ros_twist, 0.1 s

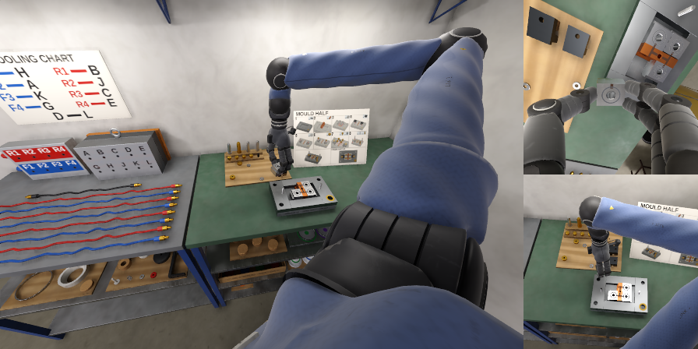R 509 -539 141, -7 2 -100, -97 24 7, 37, tips 0 -30 176, 15 29 178, -15 29 178. Base. Head -44 40. Camera 116 -67 609, 55 -52 -65, -69 -72 0

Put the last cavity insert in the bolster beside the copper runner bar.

twist: {linear: {x: -0.089, y: -0.031, z: -0.007}, angular: {x: 0.01, y: 0.01, z: -0.35}}
gripper: {position: 0.023}
thumb: {thumb_x: 0.000, thumb_y: 0.000, thumb_z: 0.000}
index: {index_x: 0.000, index_y: 0.000, index_z: 0.000}
middle: {middle_x: 0.000, middle_y: 0.000, middle_z: 0.000}
cmd_vel: {linear: {x: 0.000, y: 0.000}, angular: {z: 0.00}}
head: {pan: 0.00, tilt: 0.00}
